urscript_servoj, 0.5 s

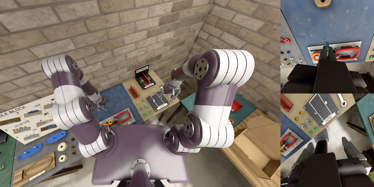R joints 4 2 30 115 0 34 -4, 357 -209 286, 0 0 -100, 0 -100 0, 94. L joints 22 28 28 114 -2 9 -10, 342 306 153, 0 0 -100, 18 -98 -1, 8. Torso joints 867. Base. Camera 12 0 879, 53 -1 -85, -2 -100 0
servoj([0.0695, 0.0319, 0.5163, 2.0063, 0.0008, 0.5883, -0.0710]) # right
rq_move(0) # right
servoj([0.3899, 0.4942, 0.4947, 1.9925, -0.0364, 0.1616, -0.1749]) # left
rq_move(233) # left
set_torso([0.867])
set_base([0.000, 0.000, 0.0000])

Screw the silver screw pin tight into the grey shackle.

servoj([0.0699, 0.0321, 0.5165, 2.0061, 0.0018, 0.5874, -0.0723]) # right
servoj([0.3459, 0.2721, 0.7500, 2.2178, 0.0466, -0.0900, 0.6137]) # left
rq_move(254) # left
set_base([0.000, 0.000, -0.0005])
